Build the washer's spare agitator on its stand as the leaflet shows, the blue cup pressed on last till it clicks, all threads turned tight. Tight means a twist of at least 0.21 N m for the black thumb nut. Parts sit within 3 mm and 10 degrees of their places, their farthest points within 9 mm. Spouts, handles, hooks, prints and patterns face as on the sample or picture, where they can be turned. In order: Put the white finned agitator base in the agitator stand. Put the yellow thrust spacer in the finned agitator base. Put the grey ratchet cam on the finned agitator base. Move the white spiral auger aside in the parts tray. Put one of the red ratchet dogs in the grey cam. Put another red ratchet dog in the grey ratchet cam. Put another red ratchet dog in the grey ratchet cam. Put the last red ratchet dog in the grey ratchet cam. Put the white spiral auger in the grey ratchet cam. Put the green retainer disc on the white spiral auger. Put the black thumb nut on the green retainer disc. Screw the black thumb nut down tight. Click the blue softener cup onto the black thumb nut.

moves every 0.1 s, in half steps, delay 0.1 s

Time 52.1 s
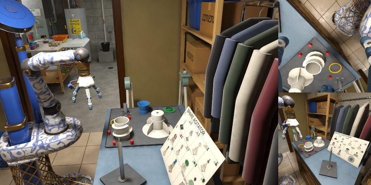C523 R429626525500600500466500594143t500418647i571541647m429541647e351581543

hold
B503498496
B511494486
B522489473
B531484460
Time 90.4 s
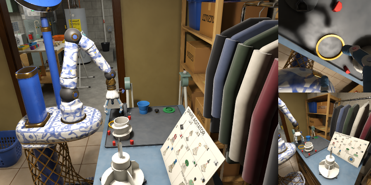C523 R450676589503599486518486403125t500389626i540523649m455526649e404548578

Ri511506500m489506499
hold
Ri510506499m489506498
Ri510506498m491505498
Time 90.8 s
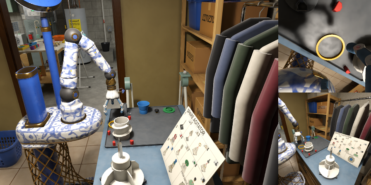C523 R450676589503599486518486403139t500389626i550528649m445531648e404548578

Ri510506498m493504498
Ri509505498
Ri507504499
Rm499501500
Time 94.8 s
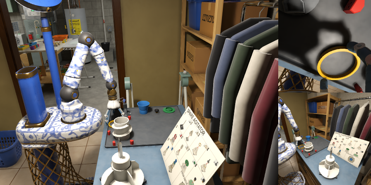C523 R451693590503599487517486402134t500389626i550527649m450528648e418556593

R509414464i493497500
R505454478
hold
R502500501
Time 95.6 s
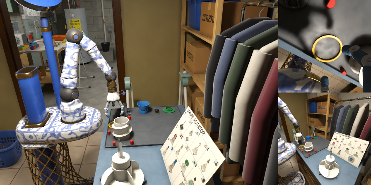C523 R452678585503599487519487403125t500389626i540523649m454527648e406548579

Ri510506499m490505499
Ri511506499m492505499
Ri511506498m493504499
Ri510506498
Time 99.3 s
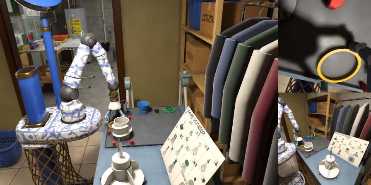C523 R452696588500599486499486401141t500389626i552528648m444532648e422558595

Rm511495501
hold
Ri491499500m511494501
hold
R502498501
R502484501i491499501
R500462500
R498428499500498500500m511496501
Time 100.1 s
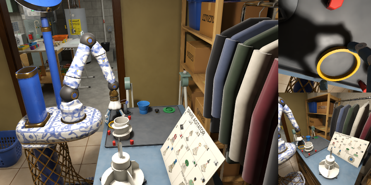C523 R452694588500599486500486401138t500389626i550527648m447529648e421558594

R497398497i491496500
R497378497500496500500i493496500
R501372496499496502500
R504370485499494502500
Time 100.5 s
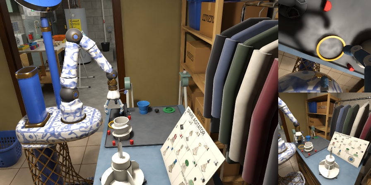C523 R452673588501599488502488401126t500389626i541524648m454526649e406548580

R509374474497492500500
R517386444497488500500
R528404419499486502500
R536430397499484502500
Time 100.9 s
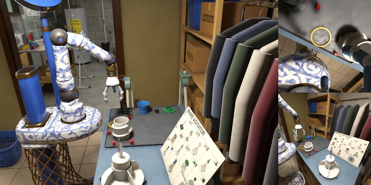C523 R455648580502599488509487401125t500389626i540524649m454526649e392546556

R539450384499484502500
R541468378497484500500e487506471
R542480374498482499500e500504482
R543486372498482499500e508500496
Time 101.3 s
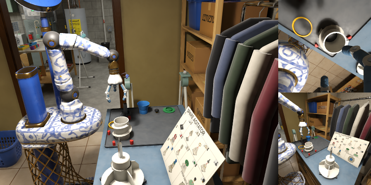C523 R463638557503599489521488403125t500389626i540524649m454526649e387547546

R542486371498484499500e518496512
R537486373496482499500e529496521
R532486371496482499500e540496527
R526482371497482497500e530504483
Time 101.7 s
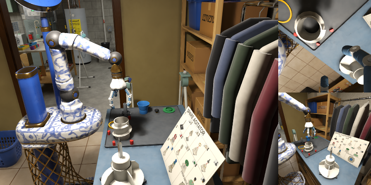C523 R470636531504599490533489406125t500389626i540524649m454526649e390547547

R520482372497484497500e513518428
R511486367498484499500e503528402
R505486365497484500500
R496484367496482499500
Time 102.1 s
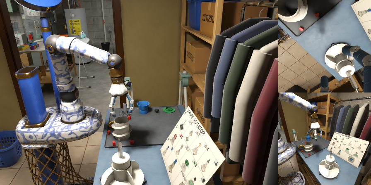C523 R473632504506599491544489411125t500389626i540524649m454526649e394550535

R490486367496482499500
R486494366497482497500
R486508369498482499500
R488536386497484500500
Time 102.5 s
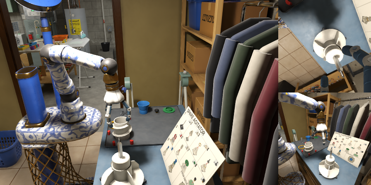C523 R471630477508599491555488417125t500389626i540524649m454526649e392558518

R488562410497486500500
R495564447496490499500
R498548477
R500526497
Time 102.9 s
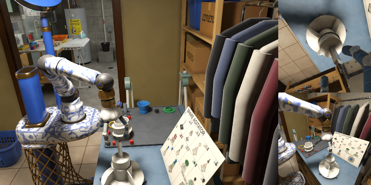C523 R469641461509599491562488423125t500389626i540524649m454526649e393568505

hold
hold
hold
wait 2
Ri511506500m490506499
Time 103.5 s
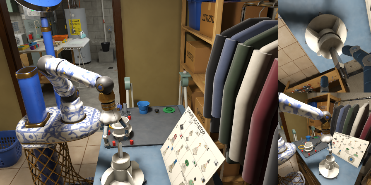C523 R469643461509599490562487423125t500389626i540524649m454526649e392569505

hold
Ri511506500m490506499
Ri511506499m490506498
Ri511506498m492505498
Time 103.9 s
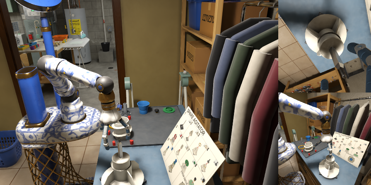C523 R469643461509599490562487423140t500389626i550530649m445532648e392569505

Ri511506498m494504499
hold
hold
hold
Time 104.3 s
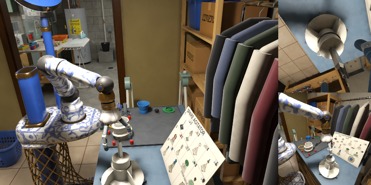C523 R469643461509599490562487423143t500389626i562536647m437536647e392569505

R497500516500502500500
R497500539500504500500
R493498575500510500500
R490498603502516501500
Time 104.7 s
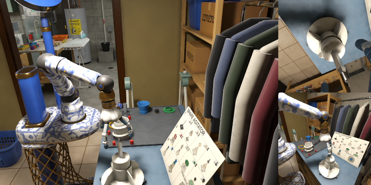C523 R469643467509599490560486421143t500389626i562536647m437536647e392567507

R486498624502518501500
R486498631503520500500e495442594
R486498633503520500500e499444605
R487498635502520501500e501452612
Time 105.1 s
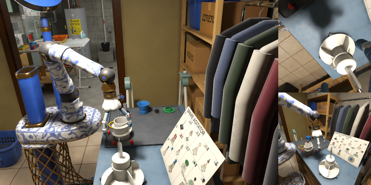C523 R466644492508599489549487414143t500389626i562536647m437536647e390556523

R487498632502520501500e501462615
R487498629503520500500e490474590
R486502631503520500500e474490541
R484504632503520500500e469498506
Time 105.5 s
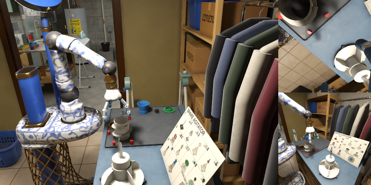C523 R464644519505599487536486408143t500389626i563536647m437536647e390547545

R484512632503518500500e482500503
R484524632502518501500e500498513
R484542627502520501500e520496527
R485556619503518500500
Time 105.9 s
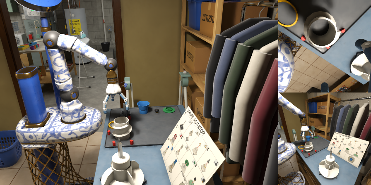C523 R460648546503599486523486404143t500389626i563536647m437536647e387547548

R484572611503516500500
R482584604503516500500
R482594594503516500500
R483600587503514500500
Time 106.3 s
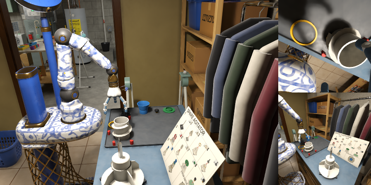C523 R457664568501599486510486402143t500389626i563536647m437536647e397546561

R484602580503512500500
R486596571501510498500
R490574554501508498500
R492548538
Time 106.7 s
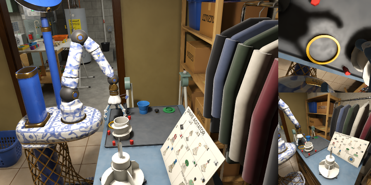C523 R453685583500599484501484401143t500389626i563536647m437536647e411551585

R496522520504502498500
hold
hold
hold
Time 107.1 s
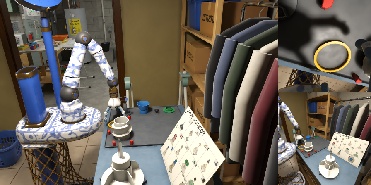C523 R453689587500599486499486401143t500389626i563536647m437536647e415554592

R501508506
R498516512
R497526513
R498530512
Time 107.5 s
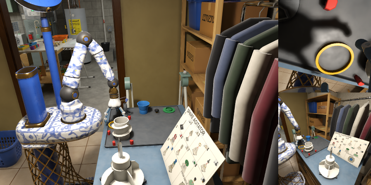C523 R452691588500599486499486401143t500389626i563536647m437536647e416555593

R501528506502500501500
R502520501
R498510499
hold
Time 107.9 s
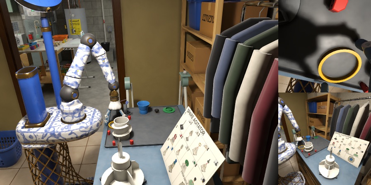C523 R452697589500599486500486401143t500389626i563536647m437536647e421559597

hold
hold
Ri495497500m505497500
Ri489494502m511494502
Ri489494502m511494502
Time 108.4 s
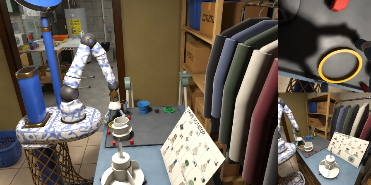C523 R452697589500599486500486401143t500389626i560535647m440535647e421559596

Ri489494501m510494501
R502500501i490494501m510494501
Ri490493501m510494501
Ri490494500
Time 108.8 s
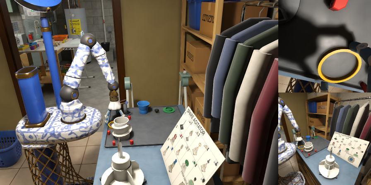C523 R452696589500599486499486401142t500389626i553530648m444532648e421559596

hold
Ri491496500
Ri492498501m511494501
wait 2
R502484501
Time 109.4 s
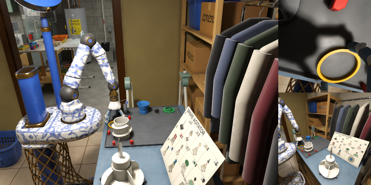C523 R452696589500599486500486401141t500389626i551528648m443532648e421559597

R502462501
R500426500500498500500
R497398497500496500500i493497500
R497404497i495497500
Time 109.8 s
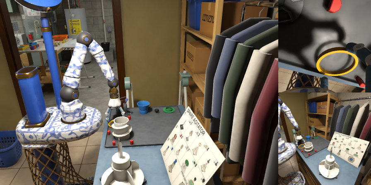C523 R453689589500599486500486401130t500389626i546526649m453527649e414554592

R500448497
hold
R502500501i499499500
hold
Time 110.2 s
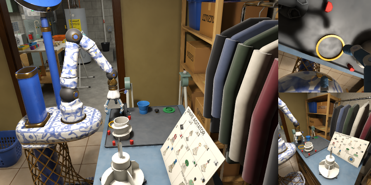C523 R452676589501599487502487401126t500389626i542524649m454526649e405549581

Ri504503498m496503498
Ri510507500m490507499
Ri510506500m490506499
Ri511506499m490506499
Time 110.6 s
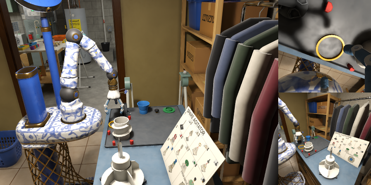C523 R452676589501599487502487401131t500389626i545526648m451528648e405549582

Ri511506498m492504499
Ri510506498m493504499
hold
Ri505503499
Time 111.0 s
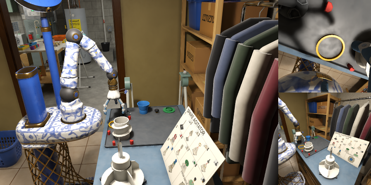C523 R452676589500599487502487401143t500389626i558533647m440535647e405549582

Ri503502500
hold
hold
R497510500500496500500
R496524502500492500500
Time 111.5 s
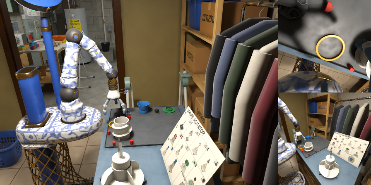C523 R452676589500599487502487401143t500389626i563537647m438536647e405549582

R495544503500484500500
R493558505500480500500
R492552504500482500500
R493534502500488500500
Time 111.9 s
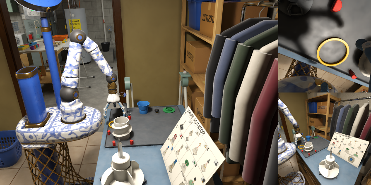C523 R451684590502599486511486402143t500389626i563537647m438536647e410552589

R496516502
hold
hold
hold
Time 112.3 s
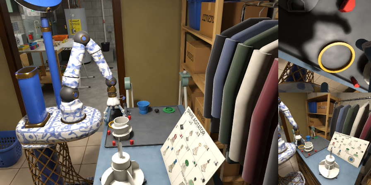C523 R450689590502599486517486402143t500389626i563537647m438536647e413554592

R500508500
R501516498
R501526498
R502530501
R500526500
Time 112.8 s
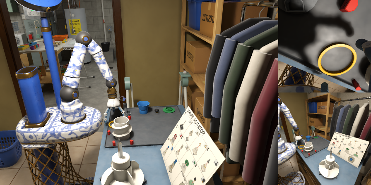C523 R450692590502599486516486402143t500389626i563537647m438536647e416556594

R500518500
R500510500
hold
hold
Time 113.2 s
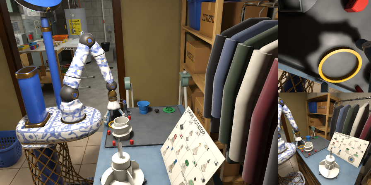C523 R450697590502599486516486402143t500389626i563537647m438536647e420558597

hold
Ri491494502m511494502
Ri489494502
Ri489494502m511494502
Ri489494501m511494501
